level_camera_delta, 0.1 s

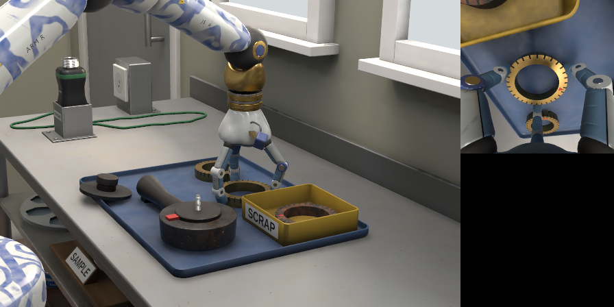R 29 460 1274, 1 100 1, -97 0 24, 90, tips 0 -54 146, 46 26 146, -45 26 146. Camera 481, 0 30 96, 100 -1 0

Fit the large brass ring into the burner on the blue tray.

R500486500500500500485t500536491i455474481m546474482
